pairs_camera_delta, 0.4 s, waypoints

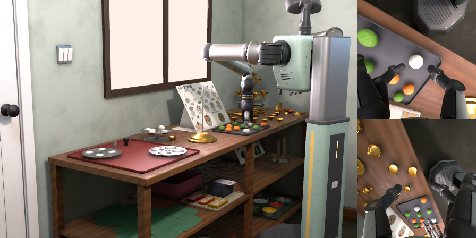R 692 -171 2905, 0 99 17, 59 14 -79, 64, tips 0 -42 145, 23 99 132, 0 40 147, -23 99 132. L 393 34 2586, 0 99 17, -20 16 -97, 47, tips 0 33 145, 23 -102 129, 0 -32 146, -23 -103 129. Base. Camera 532, 0 -98 -17

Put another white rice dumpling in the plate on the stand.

R: position x=-1 y=+0 z=+0 rotation rx=-0.3 ry=+0.0 rz=+0.4 grip=+1 thumb thumb_x=+0 thumb_y=-1 thumb_z=+0 index index_x=+0 index_y=+4 index_z=-4 middle middle_x=+0 middle_y=+1 middle_z=+0 ring ring_x=+0 ring_y=+4 ring_z=-4 | L: position x=-2 y=+1 z=+0 thumb thumb_x=+0 thumb_y=+0 thumb_z=+0 index index_x=+0 index_y=+0 index_z=+0 middle middle_x=+0 middle_y=+0 middle_z=+0 ring ring_x=+0 ring_y=+1 ring_z=+1 | base forward=+0 left=+0 turn_left=+0.0
